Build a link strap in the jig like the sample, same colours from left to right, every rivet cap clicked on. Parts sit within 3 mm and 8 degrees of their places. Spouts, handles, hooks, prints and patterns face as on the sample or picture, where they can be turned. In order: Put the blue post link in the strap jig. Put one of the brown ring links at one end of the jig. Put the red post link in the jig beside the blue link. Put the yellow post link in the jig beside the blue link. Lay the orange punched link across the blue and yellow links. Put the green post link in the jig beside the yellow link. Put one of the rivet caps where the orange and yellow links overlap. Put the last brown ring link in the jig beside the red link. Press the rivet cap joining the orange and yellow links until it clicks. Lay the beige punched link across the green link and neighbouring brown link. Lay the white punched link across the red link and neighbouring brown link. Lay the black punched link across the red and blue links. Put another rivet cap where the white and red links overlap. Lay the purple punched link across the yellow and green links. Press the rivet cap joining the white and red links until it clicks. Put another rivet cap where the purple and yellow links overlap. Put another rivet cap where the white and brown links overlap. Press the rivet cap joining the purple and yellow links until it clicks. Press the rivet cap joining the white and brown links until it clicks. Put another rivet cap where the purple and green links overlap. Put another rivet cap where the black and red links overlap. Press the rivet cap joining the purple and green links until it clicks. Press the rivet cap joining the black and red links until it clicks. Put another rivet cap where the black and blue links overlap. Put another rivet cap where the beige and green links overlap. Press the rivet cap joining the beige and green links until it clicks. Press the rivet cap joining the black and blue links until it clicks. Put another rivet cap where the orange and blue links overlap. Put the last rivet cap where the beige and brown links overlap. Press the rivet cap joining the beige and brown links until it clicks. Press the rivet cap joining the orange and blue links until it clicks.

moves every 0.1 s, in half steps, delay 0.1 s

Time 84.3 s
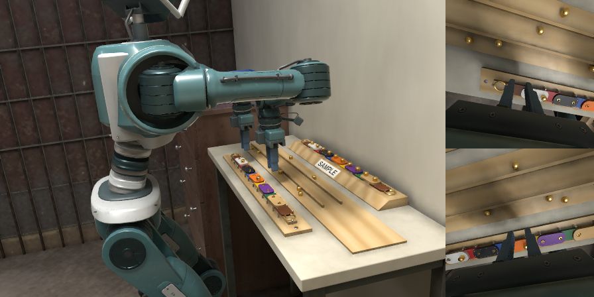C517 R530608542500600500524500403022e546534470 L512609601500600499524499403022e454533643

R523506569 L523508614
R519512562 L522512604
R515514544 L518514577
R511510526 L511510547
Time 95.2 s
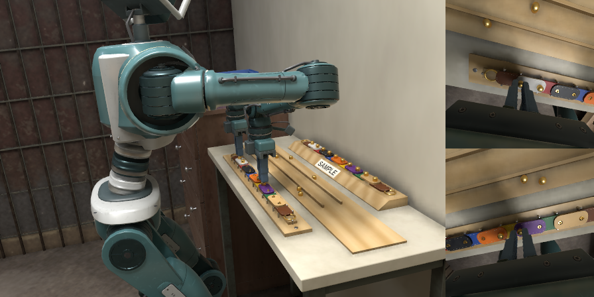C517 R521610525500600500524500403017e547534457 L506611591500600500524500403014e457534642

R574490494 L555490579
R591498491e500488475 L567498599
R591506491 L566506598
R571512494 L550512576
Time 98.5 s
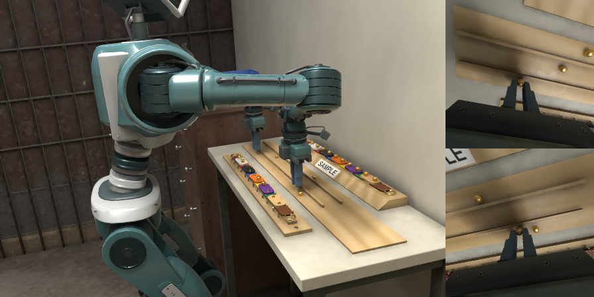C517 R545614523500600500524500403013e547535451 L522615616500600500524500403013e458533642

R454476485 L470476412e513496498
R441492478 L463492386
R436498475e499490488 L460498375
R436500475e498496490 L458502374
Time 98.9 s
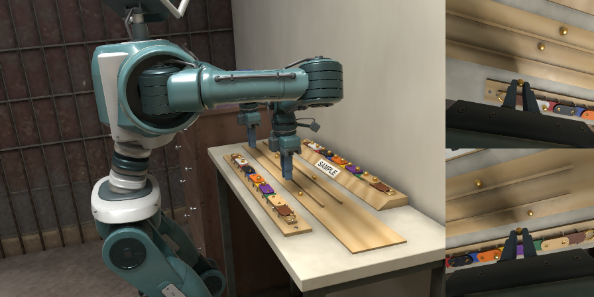C517 R538608521500600500524500403013e547531448 L518609603500600500524500403013e460532642

R436504475e499498493 L459502376
R443508479e499504497 L467506392
R458512485 L475512419499500502500
R475514491 L483514450
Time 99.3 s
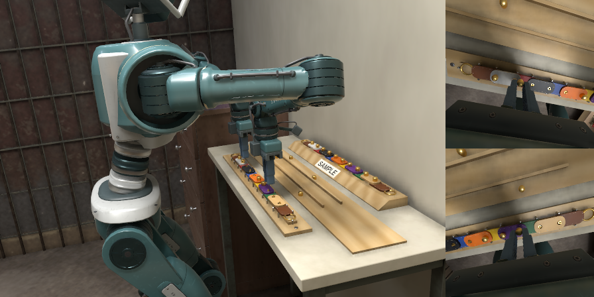C517 R523609515501600500524500403013e547530446 L509609574501600501524501403013e474534637

R488512496 L493512478
L498508495
R500502500 L500504500498500499500
hold
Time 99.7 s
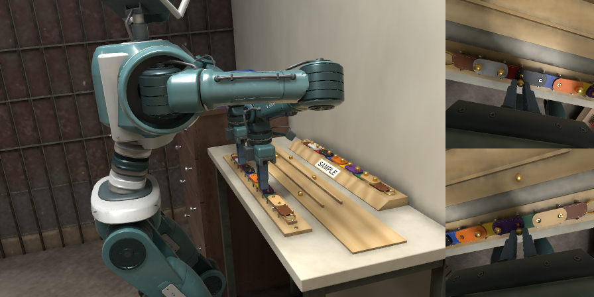C517 R520611514500600500524500403013e547532447 L507611568500600501524501403013e480537634

hold
hold
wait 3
R508504502 L508502502
R513508505 L516506504
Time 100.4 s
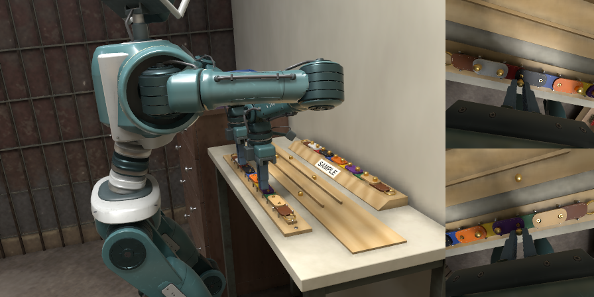C517 R520611514500600500524500403013e547532446 L507611568500600500524500403013e479537634

R512512504 L512508502
R504510502 L504510500
R500508500 L500508500
R500506500 L500506500
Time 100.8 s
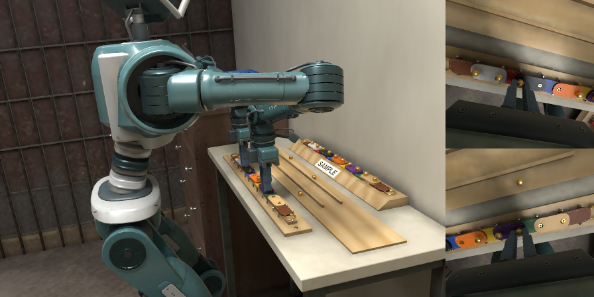C517 R522613514500600500524500403013e547533447 L509613568500600500524500403013e480538633

R500504500
L501502498
hold
hold
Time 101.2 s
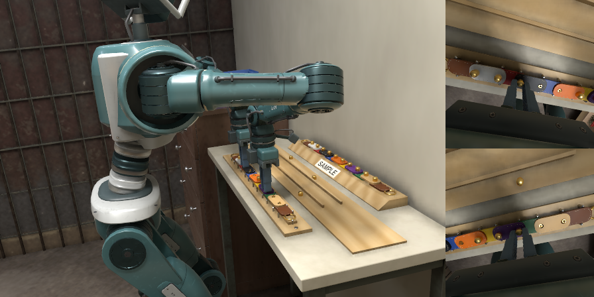C517 R522613514500600500524500403013e547533447 L510614568500600500524500403013e480538633

R500504500499500502510 L500500500500500500510
R500502500499500502507 L500500500500500500507
R500502500500500500500
hold
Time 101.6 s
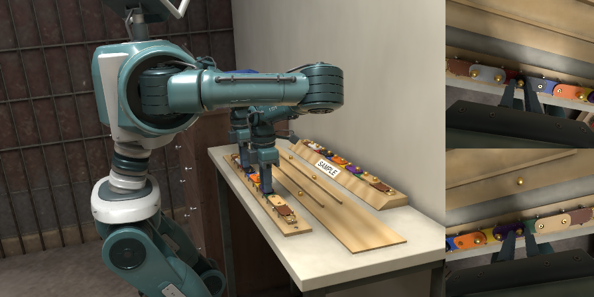C517 R522614515500600500524500403020e547534447 L510614568500600500524500403020e480538633

hold
R501498498 L500498500
R501494498 L502494501
R502486501 L504486502
R504480502 L505482503
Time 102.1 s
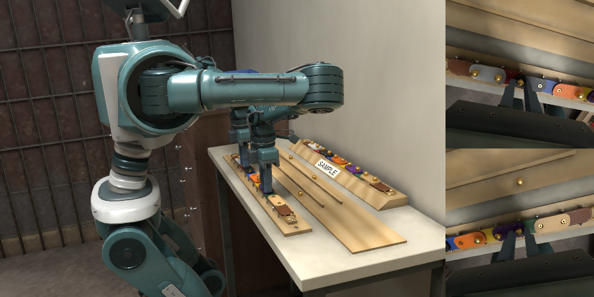C517 R522613514500600500524500403020e547533447 L510613568500600500524500403020e480538633

R505484503 L505486503
R505494503 L504494500
hold
R502500501
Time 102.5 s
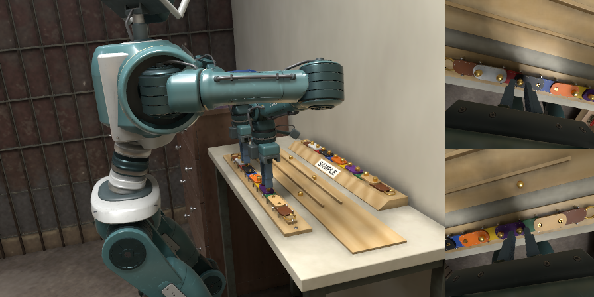C517 R523610515500600500524500403020e547532446 L511611568500600500524500403020e480537634

hold
R500500500500500500480 L500500500500500500480
L500502500
hold
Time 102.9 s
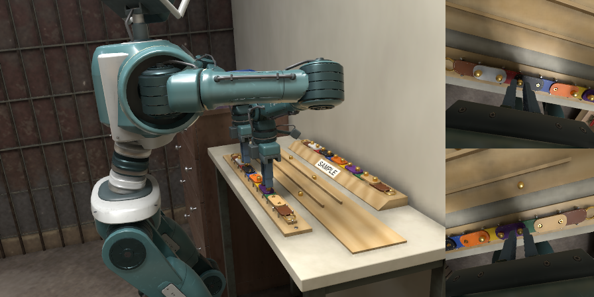C517 R523610515500600500524500403011e547532446 L511611568500600500524500403010e480537633

hold
hold
hold
R500504500 L500502500
R500508500 L500508500
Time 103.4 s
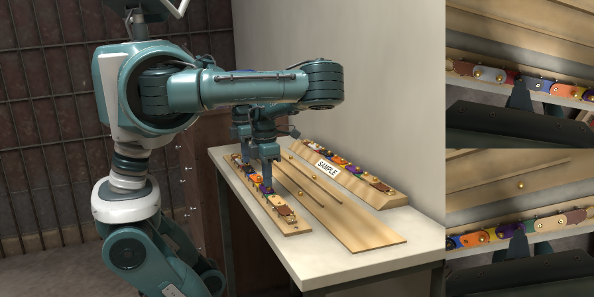C517 R523610515500600500524500403000e547532446 L511611568500600500524500403000e480537633

R500512500 L500514500
R500520500 L500518500
R501526498 L499526502
R500532500 L499532502
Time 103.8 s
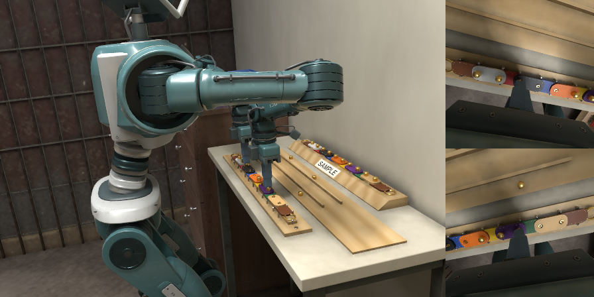C517 R523611515501600500524500403000e547532446 L511611568501600500524500403000e480537633

R500534500 L499534502
hold
hold
R500516500 L499516502e503498499
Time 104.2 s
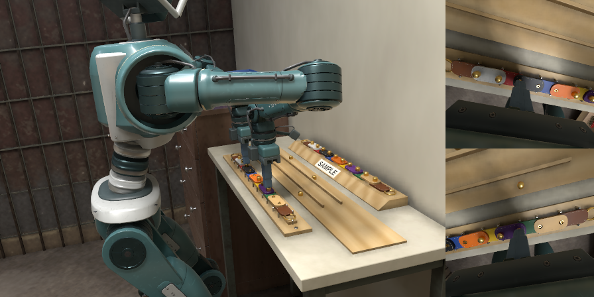C517 R523611515502600500524500403000e547533447 L511612568502600501524500403000e480538633

R500500500498500504522 L501500503498500504522
R506492506 L506492506
R518488514 L519488512
R549486535 L551486532
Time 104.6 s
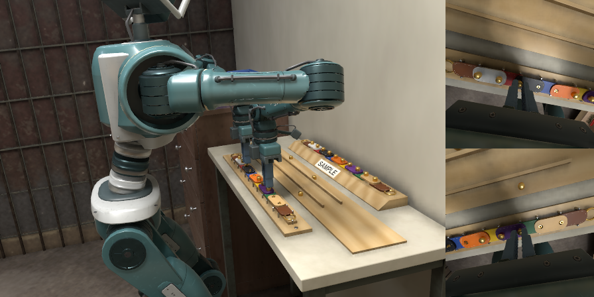C517 R524610516500600499524499403014e547532447 L512611569500600500524500403014e480536634

R581490556 L585488554
R604494573 L610494570
R612498580 L620498573
R612504580501500498500 L618506572e534498479
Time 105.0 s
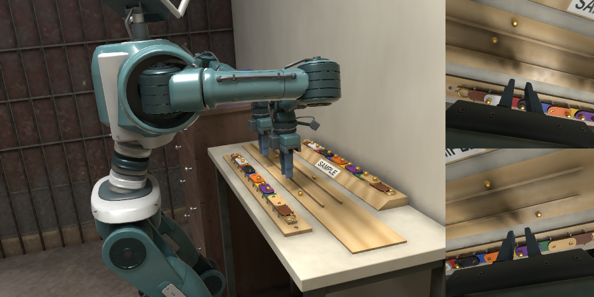C517 R541608528499600499524499403022e547532454 L530609581499600500524500403022e480534634

R604512573 L609512567e538500475
R577512555 L582512550
R548510534 L551510532
R521506516 L523506512
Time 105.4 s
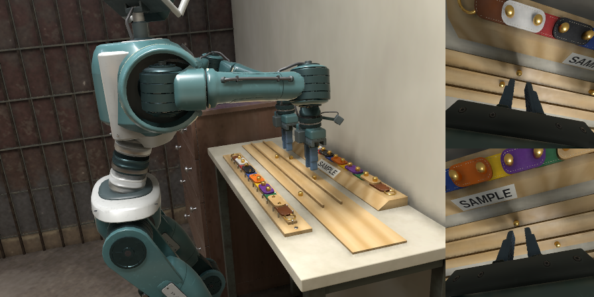C517 R560610542499600499524499403022e546535469 L550611593499600499524499403022e487535629

R508502506
hold
L500500500
hold
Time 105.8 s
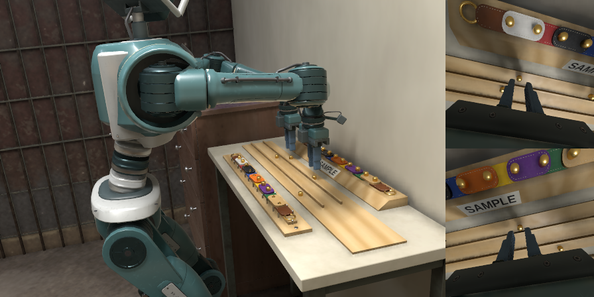C517 R561611543500600500524500403022e545536472 L551611594500600500524500403022e489535628

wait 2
R500516500 L499516502
R500530500 L497530501
R498536499 L498536499
R500534500 L500532500
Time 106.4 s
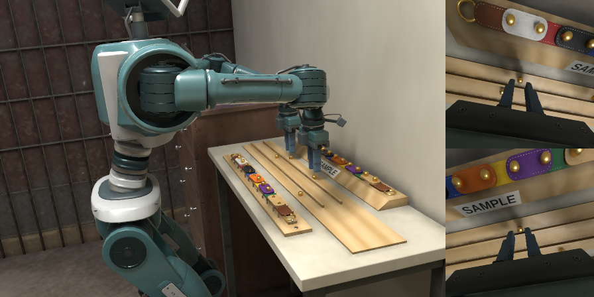C517 R561613543500600500524500403022e545538472 L551613595500600500524500403022e489537628

R500526500 L500526500
R500518500 L500518500
hold
R500502500
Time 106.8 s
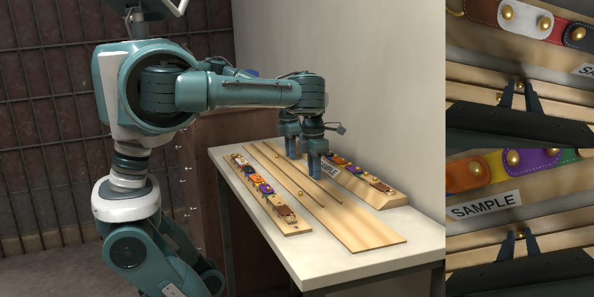C517 R561619543500600500524500403022e544541473 L551619594500600500524500403022e489539627

L500500500
hold
R500500500500500500478 L500500500500500500478
hold
hold
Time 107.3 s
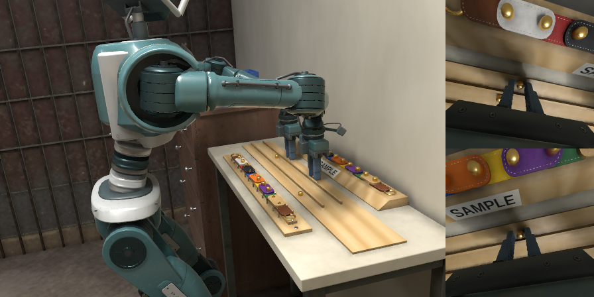C517 R561619543500600500524500403020e544541473 L551620594500600500524500403021e489539627

hold
hold
hold
R500496500 L500496500
R500480500 L500480500
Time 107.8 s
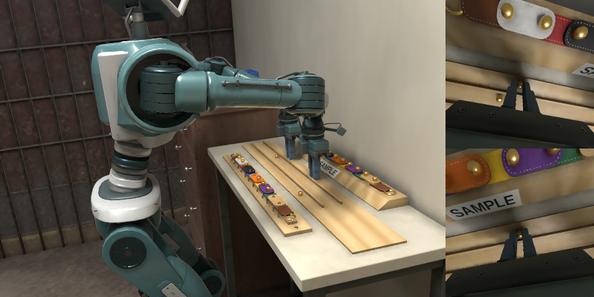C517 R561619543500600500524500403013e544541473 L551620594500600500524500403013e489539627

R498462499 L498462499
R488452489 L488452489
R472452472 L470452475
R445466441 L440466446
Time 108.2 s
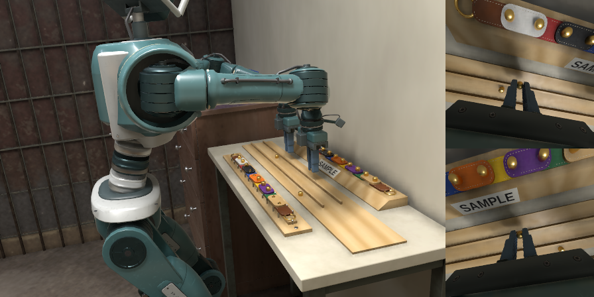C517 R560613542500600500524500403013e545537471 L550613594500600500524500403013e488536628

R421484415e511470411 L414484423
R406498400 L399496408e493494505
R402502398 L396500406
R401502400 L396500406
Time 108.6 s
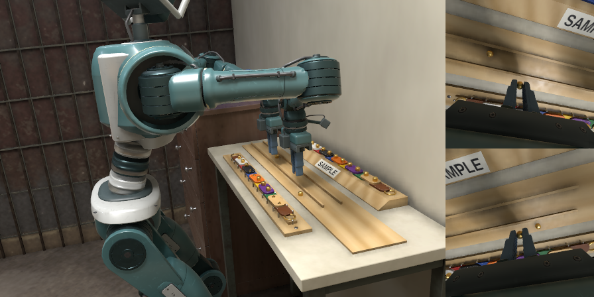C517 R544608524501600500524500403013e547531454 L532608577501600500524500403013e485534631

R406506405 L398506410
R425510424501500503500 L422508429
R449516446 L445514450
R474516473 L473514474
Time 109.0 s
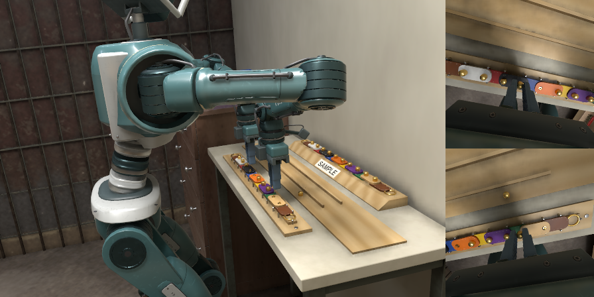C517 R527609506501600501524501403013e545530437 L514609560501600500524500403013e488537628

R489512490 L490510493
L498506499
L500502500
hold
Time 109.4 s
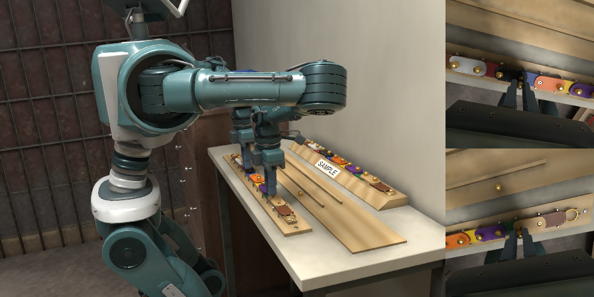C517 R525611503500600500524500403013e544531434 L511611557500600500524500403013e490539627

hold
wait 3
R508502502 L510504503e505494496
R514506503 L516508504
R512510504 L512510502
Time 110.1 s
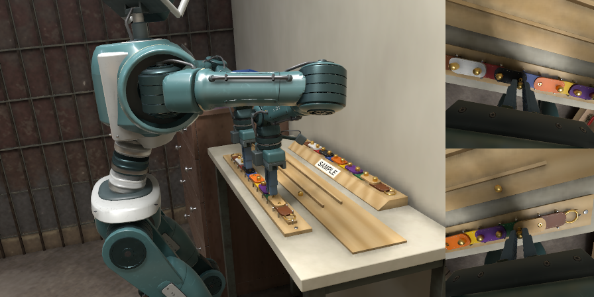C517 R526611504500600500524500403013e544531434 L513612558500600500524500403013e490538627

R504510502 L503510499
R500508500 L500508500
R500506500 L500506500
hold
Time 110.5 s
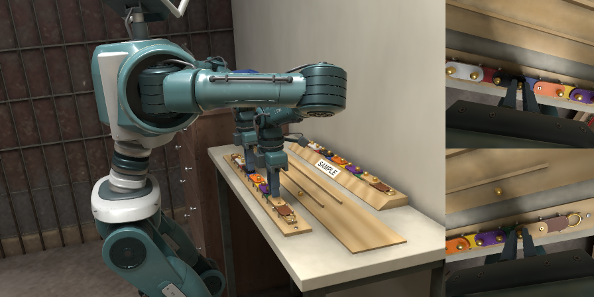C517 R527613504500600500524500403013e545532435 L513614558500600500524500403013e491539626

hold
R500502500500500500510 L500502500500500500510
R500502500500500500507 L500502500500500500507
hold
hold
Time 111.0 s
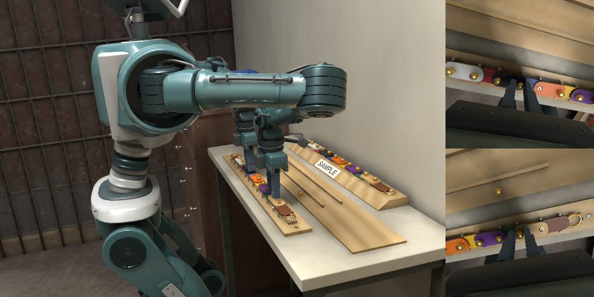C517 R527614504500600500524500403020e545533435 L513614558500600500524500403020e491539626

L500498500
R500498500 L500496500
R500494500 L500494500
R500486500 L500488500
R498480499 L500482500
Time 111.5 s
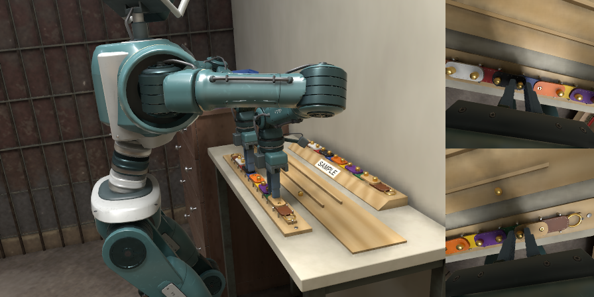C517 R527613504500600500524500403020e545532435 L513613558500600500524500403020e491539626

R498484499 L500486500
R497494501 L500494500
hold
hold
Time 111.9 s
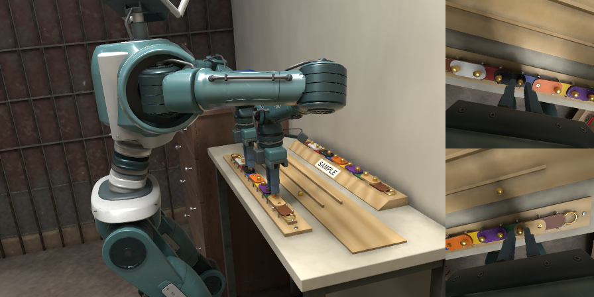C517 R526610504500600500524500403020e544531434 L513611558500600500524500403020e490537626

hold
R500500500500500500480 L500500500500500500480
hold
hold
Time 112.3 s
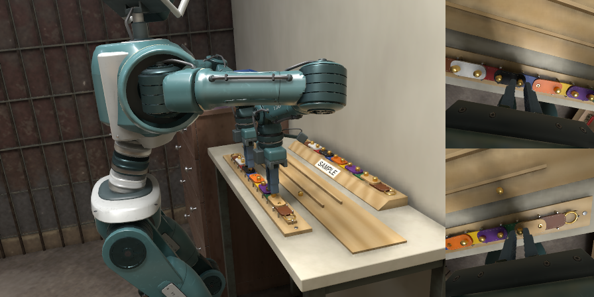C517 R526610504500600500524500403011e545531434 L514611558500600500524500403013e490537626

hold
hold
hold
R500504500 L500504500
R500508500 L500508500
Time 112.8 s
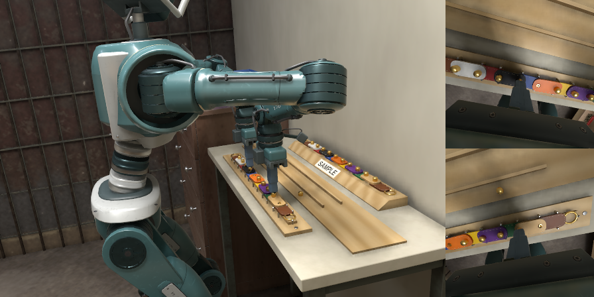C517 R526610504500600500524500403000e545531434 L514611558500600500524500403000e490537626

R500512500 L500514500
R501520498 L500520500
R501526498 L499526502
R501530498 L500530500
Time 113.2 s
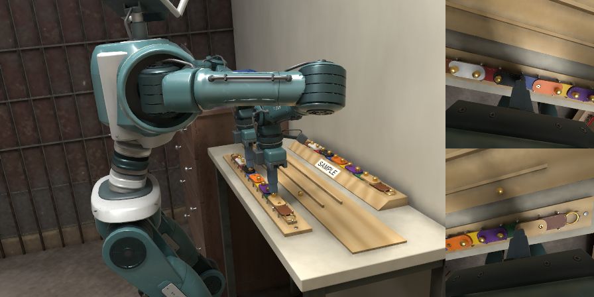C517 R526611504501600501524500403000e545532434 L514612558501600500524500403000e490538626

R501534498 L500534500
hold
hold
R500516500 L499516502
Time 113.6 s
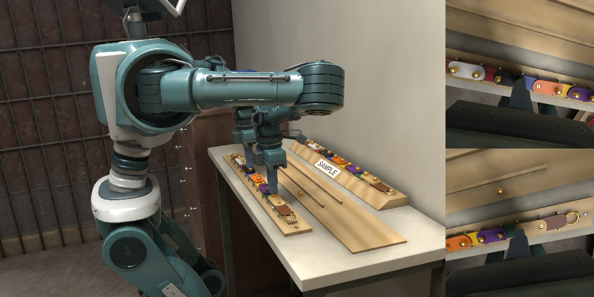C517 R526611504502600501524500403000e544532434 L514612558502600500524500403000e490538626

R500500500498500504522 L499500502500500504522
R502492501e501490503 L503492506
R509488505e502484501 L512488520
R525486513 L533486554
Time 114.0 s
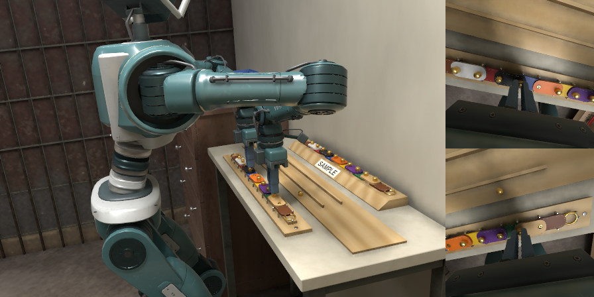C517 R526611504500600500524500403008e545531435 L514611558500600500523500403007e490538626

R542488522 L555488588e454470535
R555494529 L572492613
R558498531 L579498621501500498500
R557506530 L579506621
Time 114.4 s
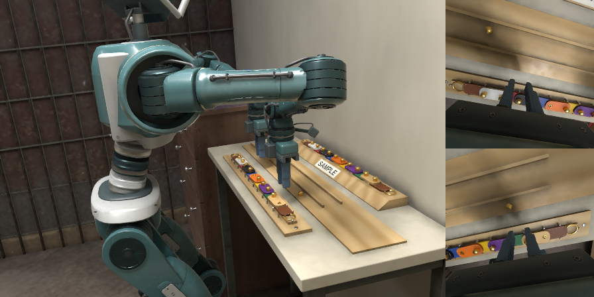C517 R535608509500600500524500403022e545529437 L526609578499600500524500403022e482533633

R553512528 L572512613
R539514521 L553514584
R525510513 L531512553
R511506506 L516506522
